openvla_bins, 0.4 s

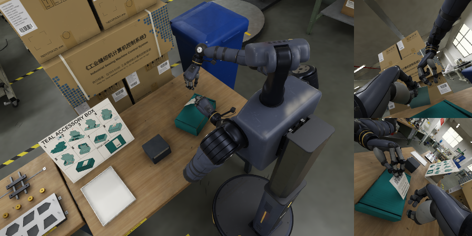R 100 -190 1508, 11 63 77, -68 62 -40, 12, tips 15 33 125, 24 60 126, 6 61 125, -10 40 66, -21 39 59. L 125 -105 1430, -38 -32 87, 50 72 48, 0, tips 14 -40 124, 23 -50 126, 6 -52 125, -10 -43 56, -22 -42 51. Base. Camera 2047, -14 -60 -79

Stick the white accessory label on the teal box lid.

128 128 128 128 128 128 34 128 128 128 128 128 128 128 128 128 128 128 128 128 128 128 143 150 145 128 130 130 0 128 128 128 128 128 128 128 128 128 128 128 128 128 128 128 128 128 128
